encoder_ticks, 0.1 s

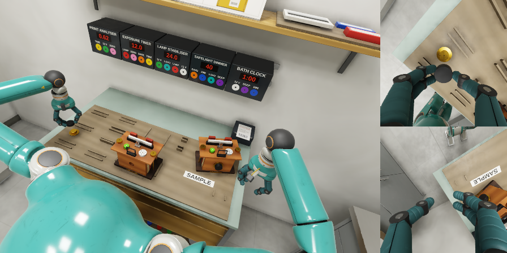R joints 140 98 -85 107 116 -106 -32, 430 -348 227, 0 0 -100, 28 96 0, 36, tips 0 -27 146, 12 26 147, -12 26 147. L joints 107 131 -79 116 -71 90 -23, 319 515 113, -2 1 -100, 84 -55 -2, 28, tips 0 24 145, 12 -21 146, -12 -21 146. Torso joints 380. Base. Camera -36 -280 823, 67 30 -68, 51 -85 13
3643,3163,1076,3261,3363,838,1680,36,0,-27,146,12,26,147,-12,26,147,3266,3543,1149,3367,1244,3072,1781,28,0,24,145,12,-21,146,-12,-21,146,380,0,0,2048

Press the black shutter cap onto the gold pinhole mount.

3643,3163,1076,3261,3363,838,1680,36,0,-27,146,12,27,147,-12,26,147,3254,3541,1095,3388,1217,3004,1785,13,0,14,142,12,-14,144,-12,-13,144,380,0,0,2048
